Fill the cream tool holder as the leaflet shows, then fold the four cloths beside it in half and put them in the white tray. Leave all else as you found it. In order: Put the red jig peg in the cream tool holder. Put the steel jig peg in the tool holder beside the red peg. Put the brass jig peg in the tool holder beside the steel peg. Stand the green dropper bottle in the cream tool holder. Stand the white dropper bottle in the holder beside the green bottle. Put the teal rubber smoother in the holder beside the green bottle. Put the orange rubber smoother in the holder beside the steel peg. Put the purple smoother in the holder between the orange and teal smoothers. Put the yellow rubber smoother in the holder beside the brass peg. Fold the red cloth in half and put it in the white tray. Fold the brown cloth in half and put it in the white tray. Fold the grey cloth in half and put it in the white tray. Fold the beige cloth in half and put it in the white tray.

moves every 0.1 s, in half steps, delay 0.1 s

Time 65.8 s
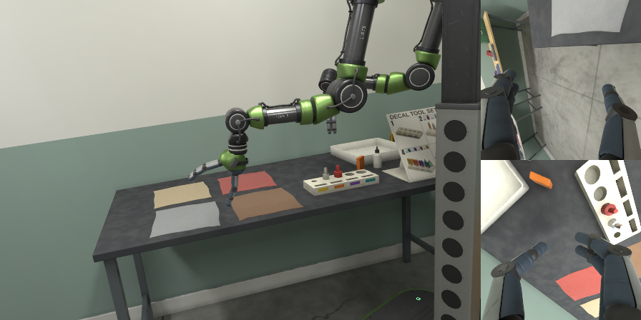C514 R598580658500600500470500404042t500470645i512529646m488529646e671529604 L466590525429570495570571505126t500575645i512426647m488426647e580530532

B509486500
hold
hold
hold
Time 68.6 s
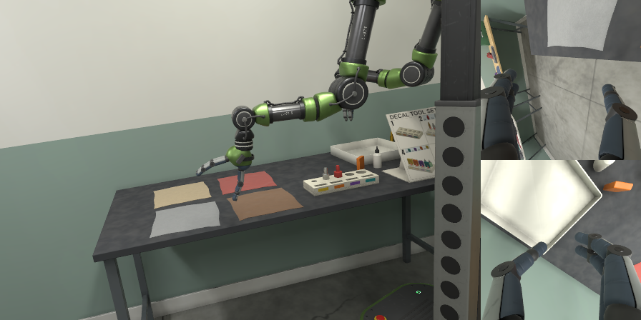C514 R633577708499600499450499414042t500470645i512529646m488529646e678527626 L470590533429570495570571505126t500575645i512426647m488426647e583530541

R573492587502514500500
R576492583500516500500
R581494578500516500500
R586496573500516500500
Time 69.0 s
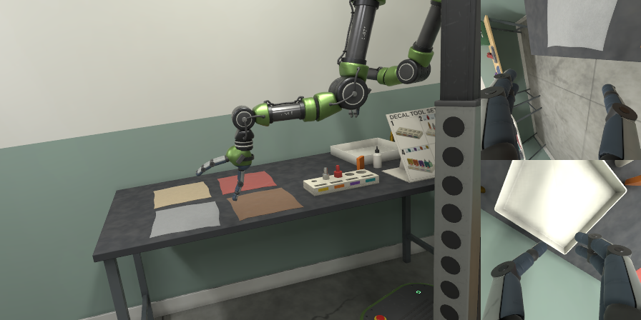C514 R645576724499600499442499418042t500470645i512529646m488529646e679524635 L470590533429570495570571505126t500575645i512426647m488426647e583530541

R592498566502516500500m500499500
R597500559502516500500m500499500
R602500554502516498500
R603502550500516498500
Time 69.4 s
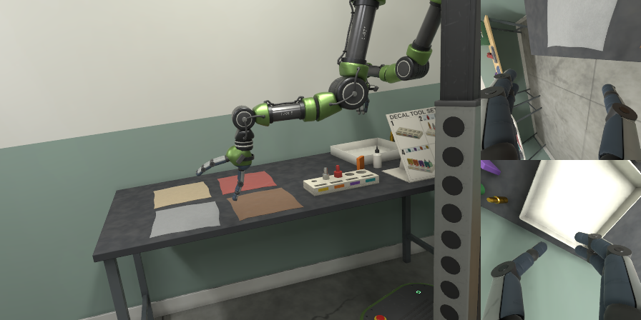C514 R660576736499600499435499424042t500470645i512529646m488529646e681521642 L470590533429570495570571505126t500575645i512426647m488426647e583530541

R603500550500516498500
R603500550500516500500t500503500i500497500m500497500
R603500550500518500500t500499500i500501500m500500501
R601502549502518500500t500503500i500498500m500498500
